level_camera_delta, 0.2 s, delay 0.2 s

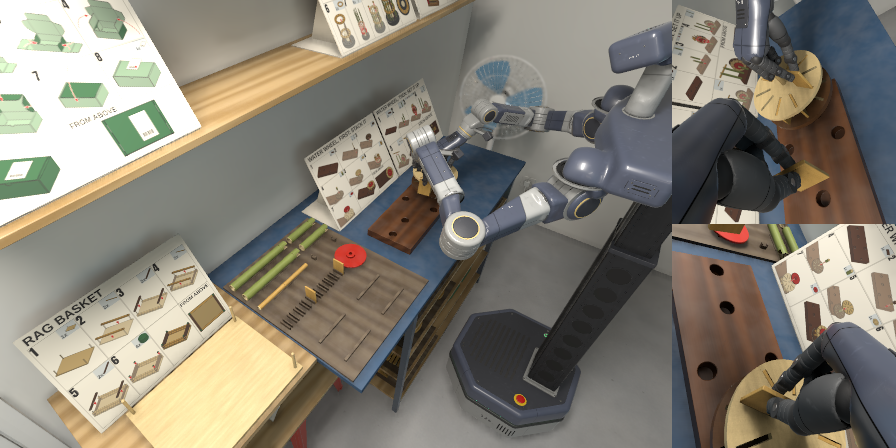R 380 818 1189, -1 100 -2, -98 -2 -19, 0, tips 15 38 125, 16 54 126, 6 44 69, -10 41 61, -21 40 55. L 275 751 1026, 0 100 0, -38 0 -93, 0, tips 15 -39 124, 16 -55 126, 7 -44 69, -10 -41 62, -21 -40 55. Base. Camera 990, -2 67 74, 100 2 0

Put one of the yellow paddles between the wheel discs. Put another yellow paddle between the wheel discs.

R501518500t501506498i501493498m500500500r500500500l501499500 L500500500500500500501t500495499i500504499m500500500r500500500l501500500 B500500500
